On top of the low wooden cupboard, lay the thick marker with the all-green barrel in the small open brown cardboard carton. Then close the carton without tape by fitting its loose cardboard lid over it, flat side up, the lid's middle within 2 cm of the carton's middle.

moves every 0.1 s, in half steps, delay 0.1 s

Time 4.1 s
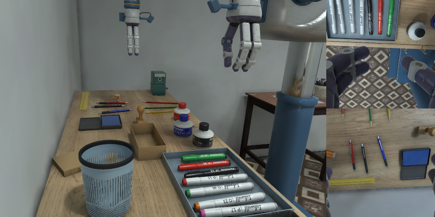C517 R470517499499600501521501402126t500425646i512574647m488574647e540414524 L541514395498600499477501597039t500534646i512479647m488479647e615411388

L517498498t500488500
Lt500495499i500506499m500506499
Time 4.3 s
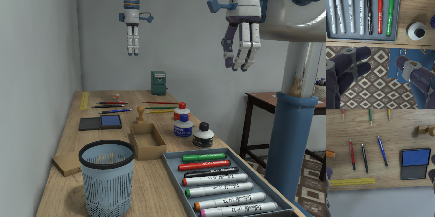C517 R469517499499600501521501402126t500425646i512574647m488574647e540414524 L541514395498600499477501597030t500527646i512480647m488480647e615411388

L515498494500498500500t500495500i500501500m500501500
L511498493496496502500t500493498i500505499m500505499
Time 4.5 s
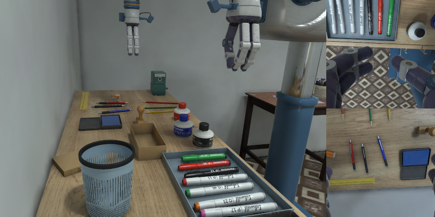C517 R470517499499600501521501402126t500425646i512574647m488574647e540414524 L541514395498600499477501597023t500522645i512483646m488483646e615411388

L505500491492496507500t500497500i500499500m500499500
L498500486488494511500i500498500m500498500
